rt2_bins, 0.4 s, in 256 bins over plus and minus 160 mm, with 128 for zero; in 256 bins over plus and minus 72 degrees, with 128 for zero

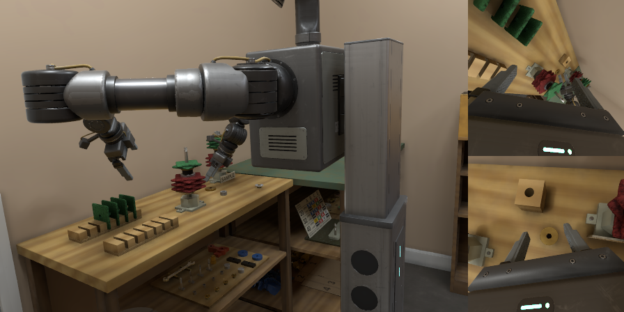R 586 -242 59, 54 19 -82, 33 -95 0, 68. L 577 161 206, 24 -62 -75, 42 -63 65, 110. Base. Camera -313 910 418, 55 -82 -19, -84 -55 -6

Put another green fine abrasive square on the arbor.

0 128 128 128 128 128 128 97 158 190 93 132 183 174 1 128 128 128
